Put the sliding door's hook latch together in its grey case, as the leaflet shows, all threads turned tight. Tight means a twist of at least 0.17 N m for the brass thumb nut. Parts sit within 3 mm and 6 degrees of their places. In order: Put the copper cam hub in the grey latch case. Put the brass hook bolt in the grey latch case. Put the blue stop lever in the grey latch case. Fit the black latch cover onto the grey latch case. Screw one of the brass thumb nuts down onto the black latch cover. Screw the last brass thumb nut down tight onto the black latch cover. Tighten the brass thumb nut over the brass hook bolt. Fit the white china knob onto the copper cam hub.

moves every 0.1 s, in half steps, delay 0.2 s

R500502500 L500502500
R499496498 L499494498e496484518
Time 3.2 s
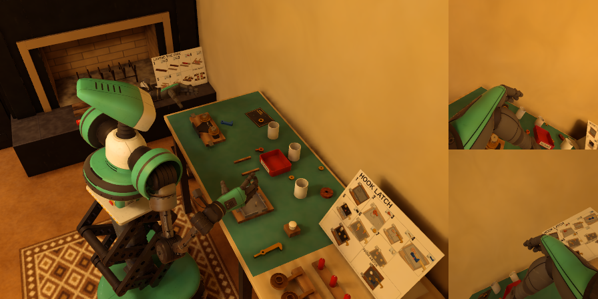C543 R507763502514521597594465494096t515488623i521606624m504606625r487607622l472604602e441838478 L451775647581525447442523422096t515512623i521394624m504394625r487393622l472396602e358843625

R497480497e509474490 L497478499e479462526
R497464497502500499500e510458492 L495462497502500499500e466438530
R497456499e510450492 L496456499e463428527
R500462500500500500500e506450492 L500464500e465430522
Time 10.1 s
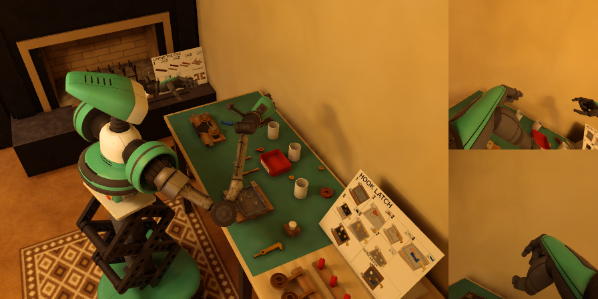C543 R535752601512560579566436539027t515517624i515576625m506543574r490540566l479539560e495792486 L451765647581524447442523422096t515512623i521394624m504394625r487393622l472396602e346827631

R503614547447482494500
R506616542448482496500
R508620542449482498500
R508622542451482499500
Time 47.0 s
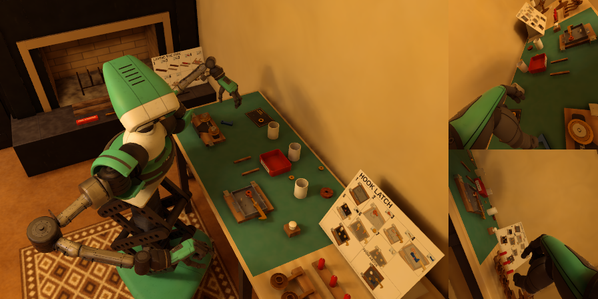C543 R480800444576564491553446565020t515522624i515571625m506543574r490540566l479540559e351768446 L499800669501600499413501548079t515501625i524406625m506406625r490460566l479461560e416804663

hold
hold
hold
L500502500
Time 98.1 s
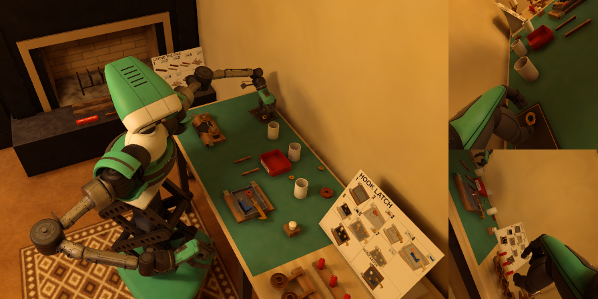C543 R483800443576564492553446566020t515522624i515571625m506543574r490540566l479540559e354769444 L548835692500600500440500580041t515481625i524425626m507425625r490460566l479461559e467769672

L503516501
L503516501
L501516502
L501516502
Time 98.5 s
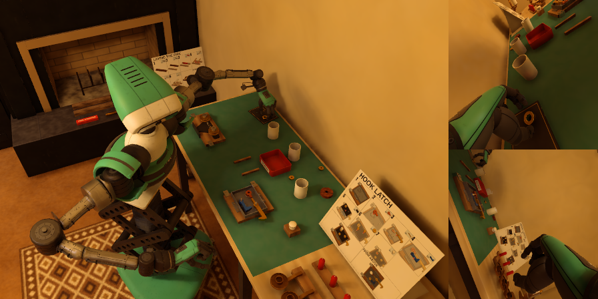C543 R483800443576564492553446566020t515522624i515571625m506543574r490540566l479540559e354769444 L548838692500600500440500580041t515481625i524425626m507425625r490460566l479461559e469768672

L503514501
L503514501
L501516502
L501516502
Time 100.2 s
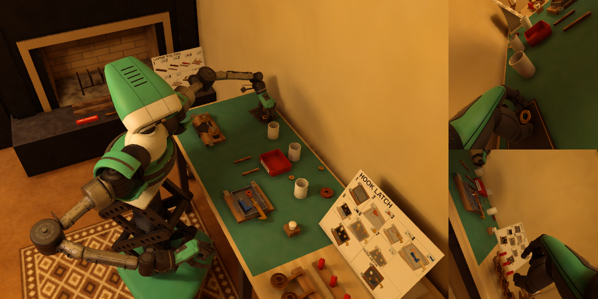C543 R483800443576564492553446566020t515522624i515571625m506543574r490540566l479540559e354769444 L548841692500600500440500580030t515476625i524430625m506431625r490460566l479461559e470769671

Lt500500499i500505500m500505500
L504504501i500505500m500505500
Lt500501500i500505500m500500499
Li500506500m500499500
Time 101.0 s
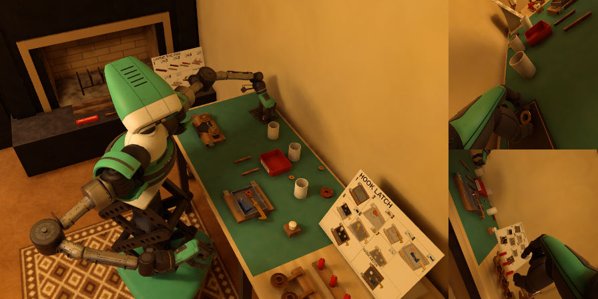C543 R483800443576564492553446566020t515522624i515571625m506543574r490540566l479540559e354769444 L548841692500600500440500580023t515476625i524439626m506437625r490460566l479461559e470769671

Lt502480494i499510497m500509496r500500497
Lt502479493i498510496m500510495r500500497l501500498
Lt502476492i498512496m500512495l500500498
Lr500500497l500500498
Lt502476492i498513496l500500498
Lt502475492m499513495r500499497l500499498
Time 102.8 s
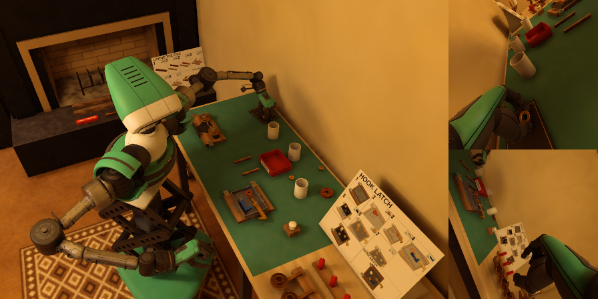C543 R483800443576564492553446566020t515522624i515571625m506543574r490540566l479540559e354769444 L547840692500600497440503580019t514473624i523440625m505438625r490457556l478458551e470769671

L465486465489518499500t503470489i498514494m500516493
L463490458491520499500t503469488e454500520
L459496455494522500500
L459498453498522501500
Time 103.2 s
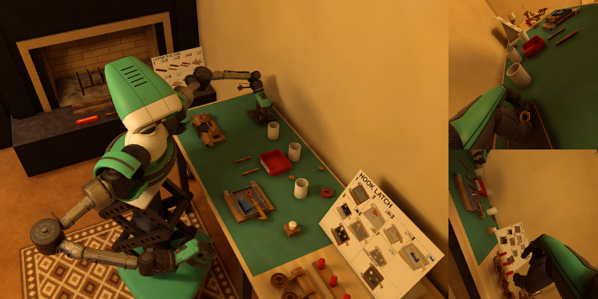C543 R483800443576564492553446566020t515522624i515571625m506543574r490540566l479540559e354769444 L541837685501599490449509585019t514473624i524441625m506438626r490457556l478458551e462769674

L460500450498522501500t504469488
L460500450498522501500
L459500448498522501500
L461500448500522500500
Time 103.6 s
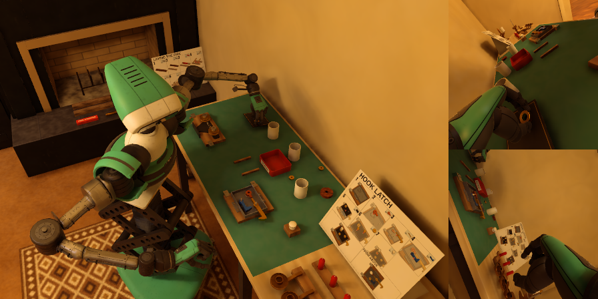C543 R483800443576564492553446566020t515522624i515571625m506543574r490540566l479540559e354769444 L533837676499599488462511592018t514473624i525442625m506438626r490457556l478458551e454769676

L461500446498522501500
L463500447498522501500
L465500446498522501500
L466498444496522501500
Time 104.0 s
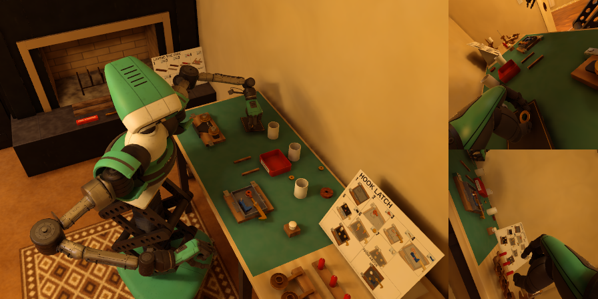C543 R483800443576564492553446566020t515522624i515571625m506543574r490540566l479540559e354769444 L525837665497599488477511597018t514473624i525442625m506438626r490457556l478458551e447769678

L468496443495520504500
L468494443493520504500
L470492443493518504500
L473490439491516503500
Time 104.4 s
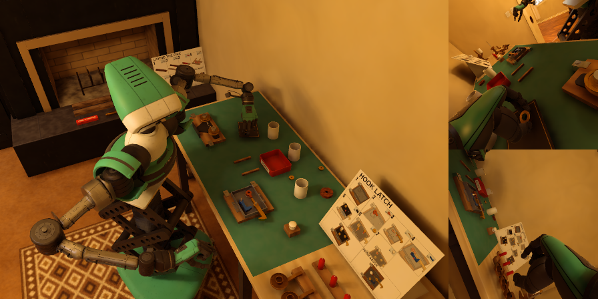C543 R483800443576564492553446566020t515522624i515571625m506543574r490540566l479540559e354769444 L518836654494599487491513599018t514473624i525441625m506438626r490457556l478458551e444769678

L475490439491514505500
L477490438491512505500
L477490438491512505500e494508500
L479490437491510505500e494506500
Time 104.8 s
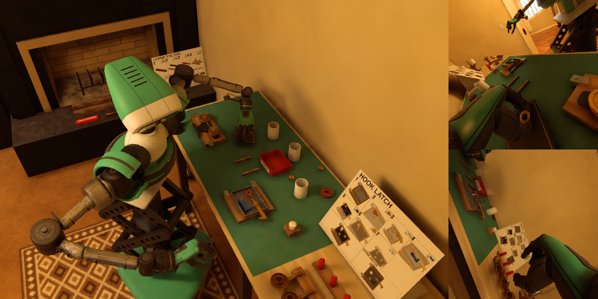C543 R483800443576564492553446566020t515522624i515571625m506543574r490540566l479540559e354769444 L513834642490598482502518598018t515473624i525441625m506438626r490457556l478458551e443768678

L481490437491504505500
L489492436491496503500
L494494437492488501500t505469489i496513495m499517492
L500496439493480498500
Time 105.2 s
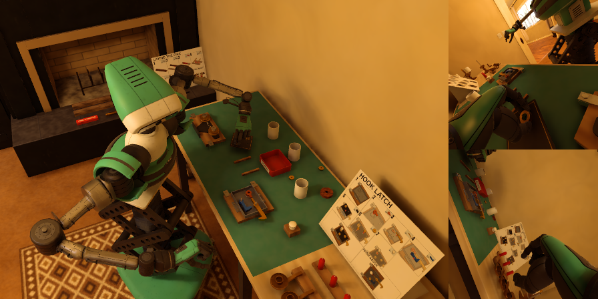C543 R483800443576564492553446566020t515522624i515571625m506543574r490540566l479540559e354769444 L508832629486596477506524597018t515473624i525441625m506438626r490457556l478458551e443769678

L503496440493476498500
L506498443494472496500
L509500444496470495500
L508502449496470495500
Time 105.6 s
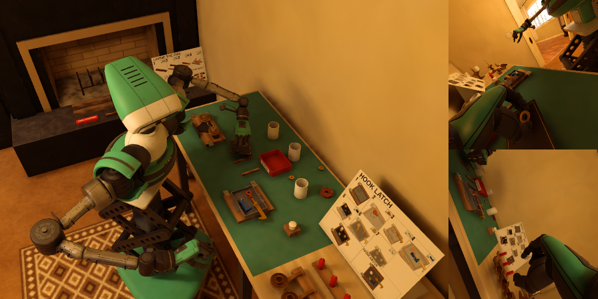C543 R483800443576564492553446566020t515522624i515571625m506543574r490540566l479540559e354769444 L509831618489595472495528596018t516473624i524441625m506439626r490457556l478458551e441769678

L507502451496472495500t501469488
L505502458498476494500
L505500465501482496500
L502500474501486496500
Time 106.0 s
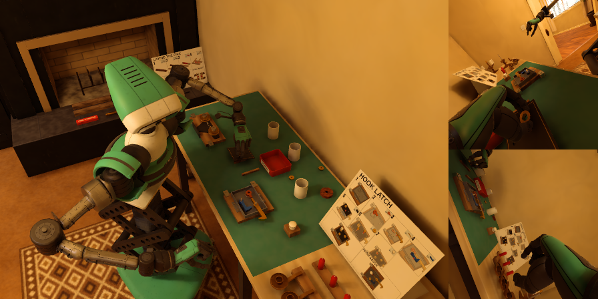C543 R483800443576564492553446566020t515522624i515571625m506543574r490540566l479540559e354769444 L510831607498595468477530592018t517473624i523441625m506439626r490457556l478458551e437769678

L502500480499490498500
Le491506499
hold
Lt500469488
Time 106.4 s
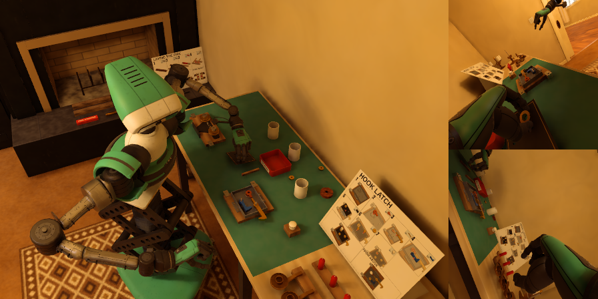C543 R483800443576564492553446566020t515522624i515571625m506543574r490540566l479540559e354769444 L511831601504595469467531589018t517473624i523441625m506439626r490457556l478458551e437768678

hold
L500502500
hold
hold
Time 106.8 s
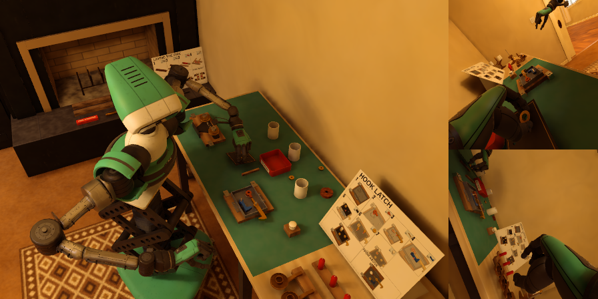C543 R483800443576564492553446566020t515522624i515571625m506543574r490540566l479540559e354769444 L511831601504595468467531589018t516473624i523441625m506439626r490457556l478458551e436769678

L498502494501500497500
L496502489
L496504482503498497500
L497504478503496495500
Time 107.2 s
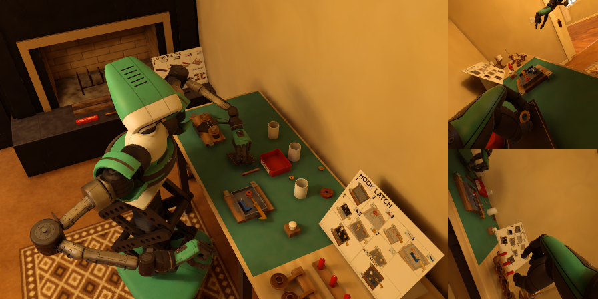C543 R483800443576564492553446566020t515522624i515571625m506543574r490540566l479540559e354769444 L511831600505595469468531589018t516473624i523441625m506438626r490457556l478458551e436769678

L496506476503496495500
L494504477503498495500
L495504479505498496500
L497504480506498498500t500469488i498513495
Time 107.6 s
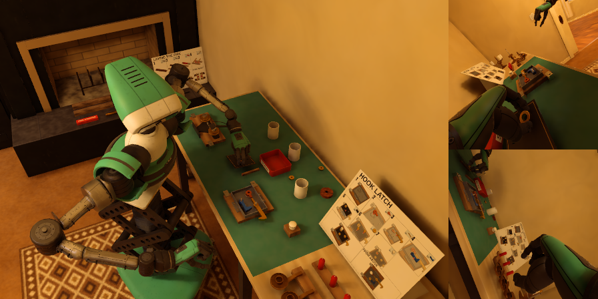C543 R483800443576564492553446566020t515522624i515571625m506543574r490540566l479540559e354769444 L511832595509595471466530589018t515473624i523441625m506438626r490457556l478458551e438767678

L499508485509498503500
L501510489515500506500
L501512491517502507500
L504512492517500507500
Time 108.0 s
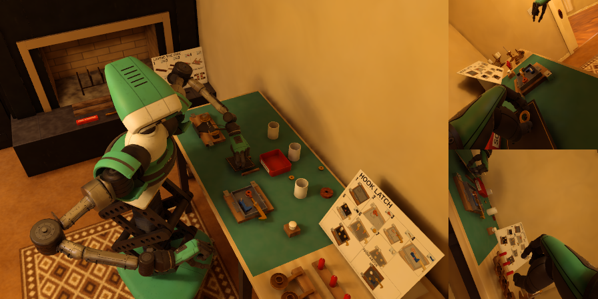C543 R483800443576564492553446566020t515522624i515571625m506543574r490540566l479540559e354769444 L510834592508597478465524591018t515473624i524441625m506438626r490457556l478458551e443764678

L504512492518500509500
L503512495517500507500
L503512495517500507500
L503512495517500507500
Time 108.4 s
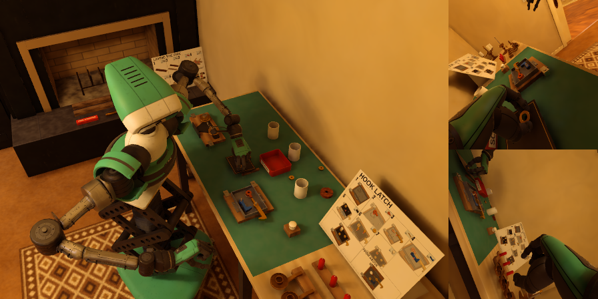C543 R483800443576564492553446566020t515522624i515571625m506543574r490540566l479540559e354769444 L511836591503599488465512593018t515473624i524441625m506438626r490457556l478458551e449763677

L503510495515500506500
L501508497510500505500
L501504497505500503500
hold
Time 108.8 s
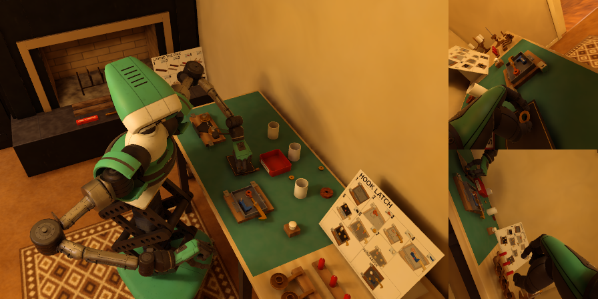C543 R483800443576564492553446566020t515522624i515571625m506543574r490540566l479540559e354769444 L511838591499600499464501593018t515473624i524441625m506438626r490457556l478458551e455763676

hold
Lt500470488i498512496m499518491
hold
hold
hold
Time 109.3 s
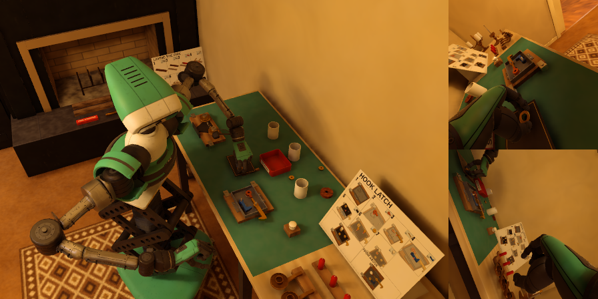C543 R483800443576564492553446566020t515522624i515571625m506543574r490540566l479540559e354769444 L511838591498600500464499593018t514473624i525442625m506438626r490457556l478458551e457764676

hold
L497502499
hold
L497502499
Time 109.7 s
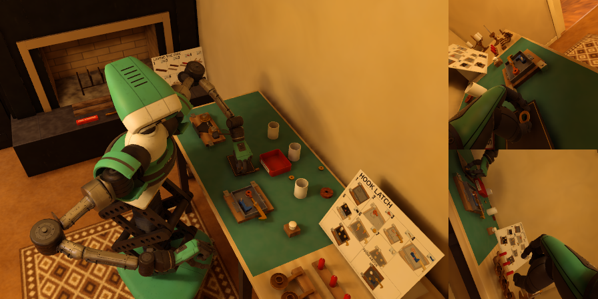C543 R483800443576564492553446566020t515522624i515571625m506543574r490540566l479540559e354769444 L511838591498600500464499593018t514473624i525442625m506438626r490457556l478458551e457764676

hold
Lt502469488i497510496
hold
L500504500t501484496i498505498m500509496
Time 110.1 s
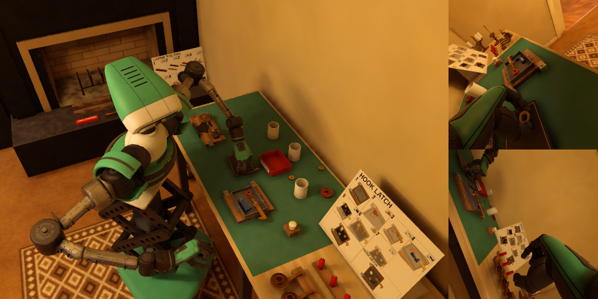C543 R483800443576564492553446566020t515522624i515571625m506543574r490540566l479540559e354769444 L511838591498600500464499593018t513473624i524442625m506438626r490457556l478458551e456764676

Lt500501500i501500500m500501500
Li501499500m500499500
Lt500501500i500499500m500499500
Lt500501500i500498500m500498500
Lt500502500i500497500m500497500
Lt501507500i500487500m500490500r500502504l500501503
Lt501511500i499483500m500483500
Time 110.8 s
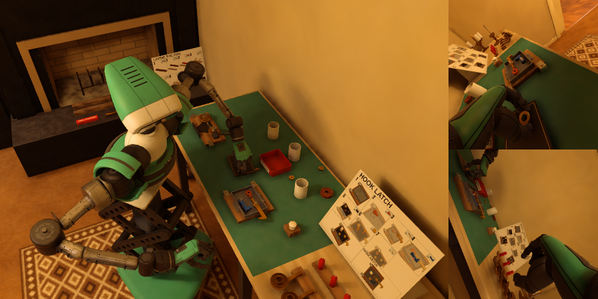C543 R483800443576564492553446566020t515522624i515571625m506543574r490540566l479540559e354769444 L511838591498600500464499593023t513476624i525440625m506436626r490457556l478458551e456764676

Lt501514500i499481500m500477499r500502507l501502506
Lt501515500i499482500m499474498l500500503
Lt501516500i500482500m499472496r500501504l500500503
Lt501517500i500482500m500484499l500500502
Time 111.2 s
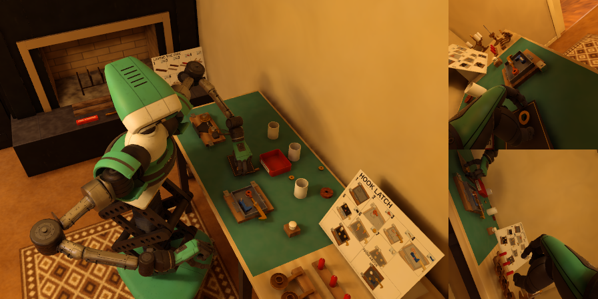C543 R483800443576564492553446566020t515522624i515571625m506543574r490540566l479540559e354769444 L511838591498600500464499593054t514488625i524421625m506417625r490459561l478460555e456764676

Lt500517498i500486500m500490501r500500503l501501503
Lt500511498i499490499
Li500493499m500498502
Li500496499
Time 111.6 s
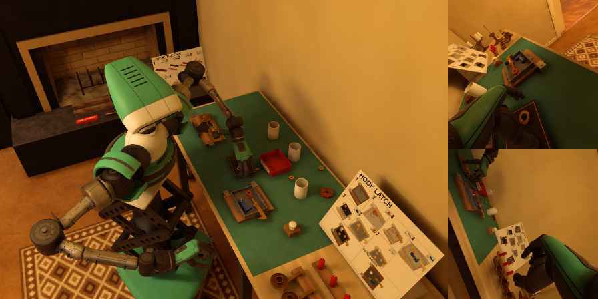C543 R483800443576564492553446566020t515522624i515571625m506543574r490540566l479540559e354769444 L511838591498600500464499593094t515507624i524401626m506395624r490460564l478460558e457764676

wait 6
L500500500
L500498500
L500488500500504500500
L500474500500510500500
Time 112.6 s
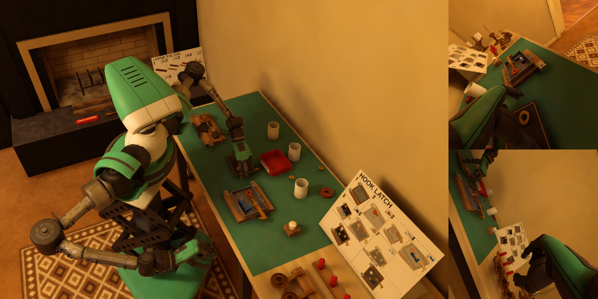C543 R483800443576564492553446566020t515522624i515571625m506543574r490540566l479540559e354769444 L511838591498600500464499593096t515512623i524394624m506393625r490460566l479461559e456763676

L501468502500526500500
L504474505500548500500
L505486509498564501500
L506494511498570501500
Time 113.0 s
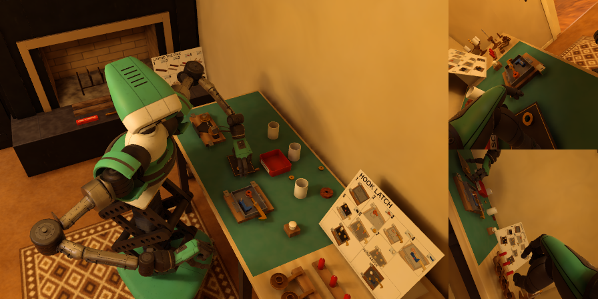C543 R483800443576564492553446566020t515522624i515571625m506543574r490540566l479540559e354769444 L511833591498600501476499597096t515512623i524394624m506393625r490460566l479461559e457764676

L504498513497570499500
L505500515499570498500
L505502515499570498500
L504504513500570500500
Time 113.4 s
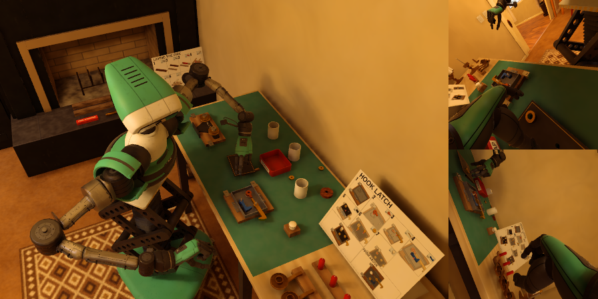C543 R483800443576564492553446566020t515522624i515571625m506543574r490540566l479540559e354769444 L511831593499600500517500598096t515512623i524394624m506393625r490460566l479461559e463765674

L504504513500570500500
L505504515500570500500
L504506518500570500500
L504506518500568500500
